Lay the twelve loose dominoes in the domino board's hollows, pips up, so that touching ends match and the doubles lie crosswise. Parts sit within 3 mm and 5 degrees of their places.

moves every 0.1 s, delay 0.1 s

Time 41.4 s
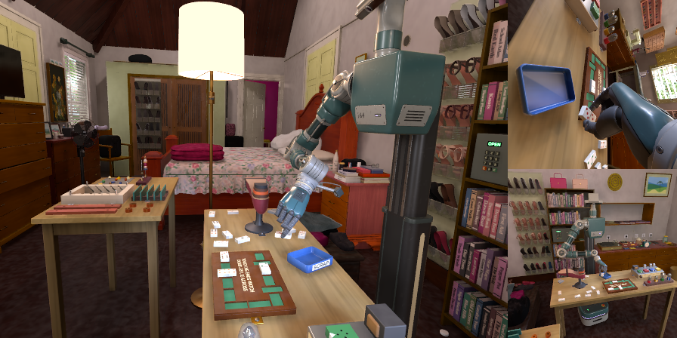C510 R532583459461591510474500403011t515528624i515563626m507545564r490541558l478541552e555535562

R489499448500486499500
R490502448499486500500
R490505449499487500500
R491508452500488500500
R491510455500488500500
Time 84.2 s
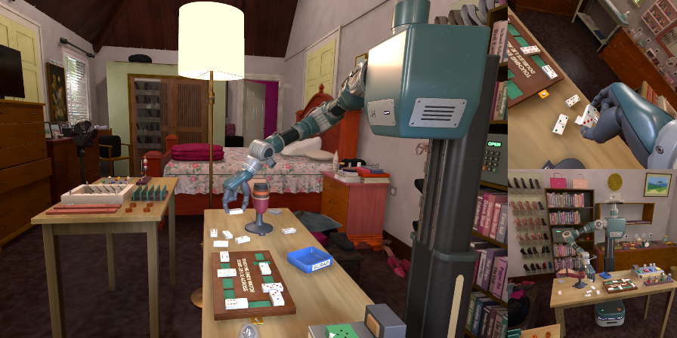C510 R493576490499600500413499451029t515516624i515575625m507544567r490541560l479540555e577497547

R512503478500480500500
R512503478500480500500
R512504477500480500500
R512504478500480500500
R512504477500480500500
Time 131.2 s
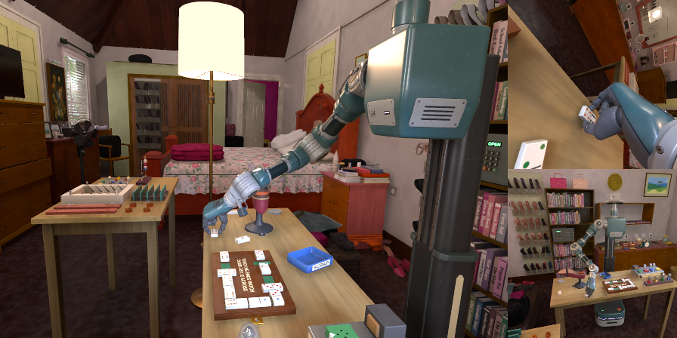C510 R473599499493591541401499485012t515527624i515564626m506543574r490540566l479539559e565525528

Ri500496499m500500499r500500499
Rt501506498i501493497m500500497r500500497l500500498
hold
R501496499t500509498i501492498m500500497r500500497l501500497
R501491499m500500497r500500497
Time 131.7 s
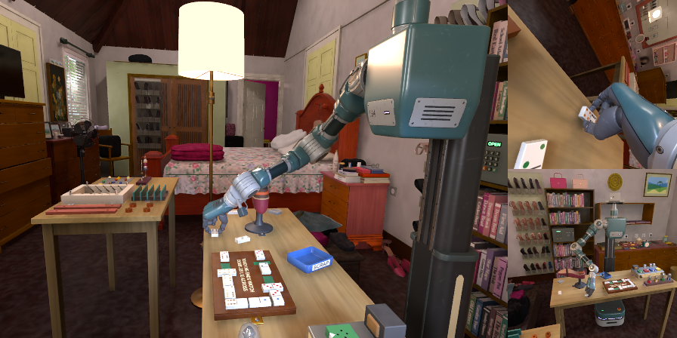C510 R473599499493591541401499486011t515527624i515562625m506543572r490540564l479539557e565525528

R501485497m500500497r500500497l501500498
R501482493m500500497r500500497l500500498e497493506
R504482482
R508483471t501508498m500500497r500501498l500501498
R511484458
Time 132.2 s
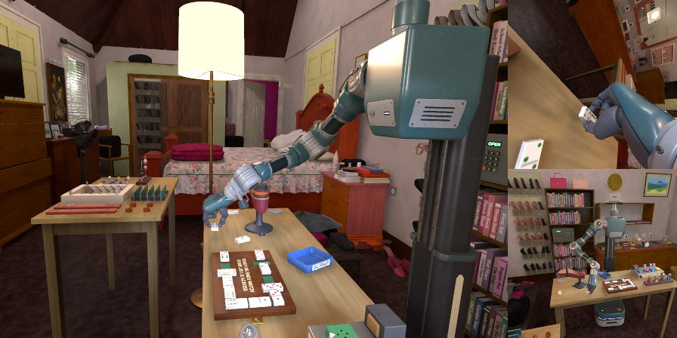C510 R474591494493591541401499485010t515528624i515562626m507543568r491540560l479539554e564523529

R513484451
R513486447m500501498r499501499l500501499
R513490447501499500500e488516476
R514495446e487517472
R514500446r500501499
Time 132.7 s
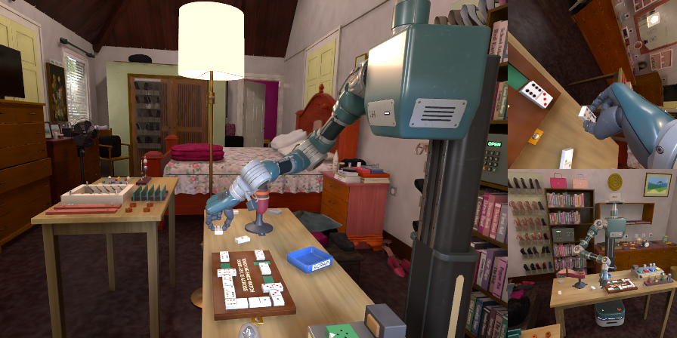C510 R480584468492591541401498485011t515528624i515562626m507544565r490541558l479541553e560531520

R514505448500500499500
R513509452
R511511458500499500500
R510511465
R508510473e496507480
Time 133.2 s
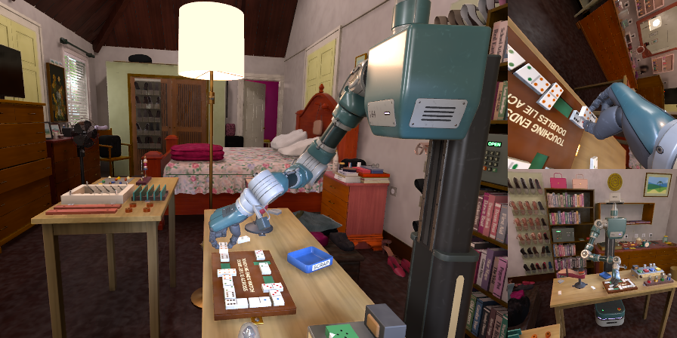C510 R487588443492591541401499484011t515528624i515562626m507545565r490542558l479541552e556541502

R506509479
R503506486
R503503491
R502501496
hold
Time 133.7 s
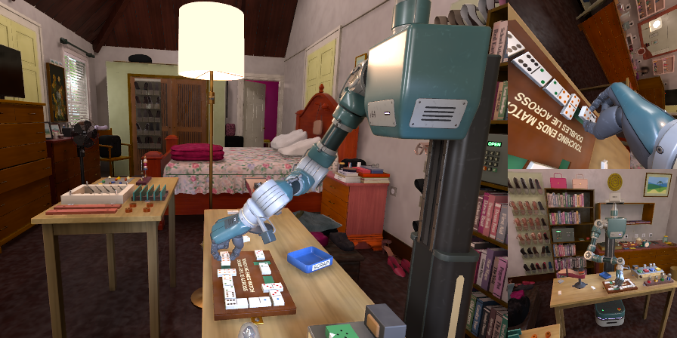C510 R489592435492591541401499484011t515528624i515562626m507545565r490542558l479541552e555544494

hold
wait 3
R501502498500500499500
R501505497501500498500
R501506497
R501506498
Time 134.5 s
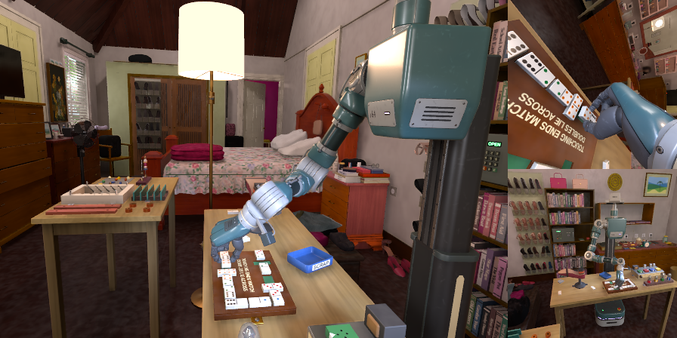C510 R489593435494591542401501484011t515528624i515562626m507545565r490542558l479541552e555544493

R501505500
R501503500
hold
R501501499
hold
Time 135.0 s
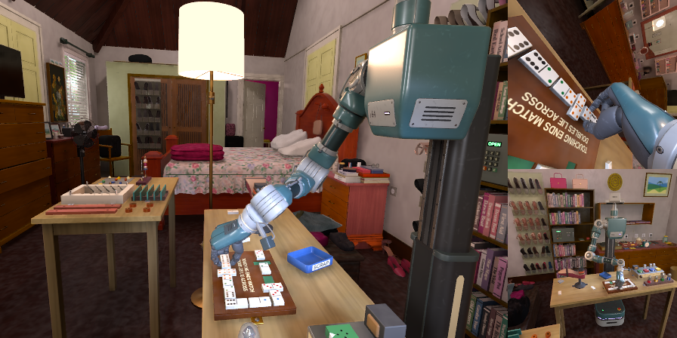C510 R489595435494591542401501484011t515528624i515562626m507545565r490542558l479541552e556544492

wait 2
Rt500504499i500496499
R501500499499501499500t500499500i500499500
Ri500501500
R501500499500500500500t500499500i500502500
Rt500498500i500503500
Rt500497500i500504500
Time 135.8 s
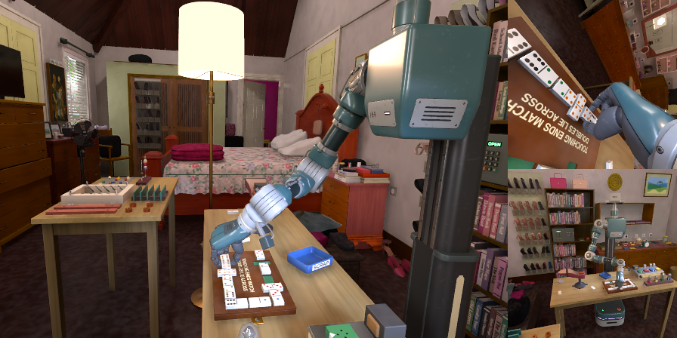C510 R489595435495591541401501485013t515526624i515563626m507545565r490542558l479541552e556544492

Rt500497500i500505500
Rt500499500i499505500
R500498500i499504500
R500494500i499503500
R500489500t500501500i500502500m500499502r500500502l500500502
